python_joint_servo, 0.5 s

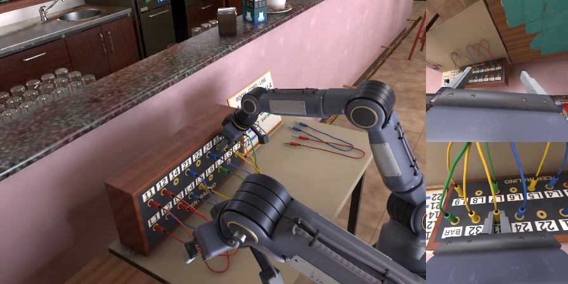R joints -50 39 -56 76 13 45 -2, 630 -142 175, 56 0 -83, 0 100 0, 12. L joints -21 -28 -17 91 -10 84 -32, 312 331 326, 53 -28 -80, 47 88 0, 110. Torso joints 323. Base. Camera 3 719 832, 53 -68 -51, -81 -57 -8
right.servo_j([-0.876, 0.685, -0.981, 1.335, 0.226, 0.793, -0.033])
right.gripper.move(0.012)
left.servo_j([-0.362, -0.489, -0.293, 1.589, -0.179, 1.460, -0.554])
left.gripper.move(0.110)
torso.move(0.323)
base.move(0.000, 0.000, 0.000)

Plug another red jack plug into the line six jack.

right.servo_j([-0.880, 0.682, -0.983, 1.342, 0.224, 0.783, -0.033])
right.gripper.move(0.026)
